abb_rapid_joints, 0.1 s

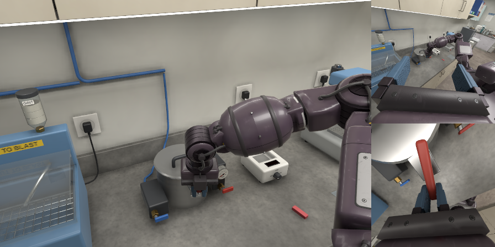R joints 57 117 -58 121 -84 70 93, 450 -521 157, 7 -15 -99, -92 -39 -1, 16. L joints 81 44 -2 115 -67 65 2, 461 75 565, -4 -100 -7, -100 4 -1, 94. Torso joints 218. Camera 272 -30 654, 35 -81 -48, -92 -38 -3
T_ROB_R: MoveAbsJ [56.9,117.0,-58.3,121.3,-84.4,69.8,92.7], vmax, fine, tool0;
T_ROB_R: g_MoveTo 16.1;
T_ROB_L: MoveAbsJ [81.1,44.2,-1.9,114.7,-67.4,64.7,1.9], vmax, fine, tool0;
T_ROB_L: g_MoveTo 94.0;
Set_torso [217.9];

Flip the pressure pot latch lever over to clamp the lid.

T_ROB_R: MoveAbsJ [56.9,115.1,-57.8,118.6,-80.4,71.4,99.3], vmax, fine, tool0;
T_ROB_R: g_MoveTo 11.0;
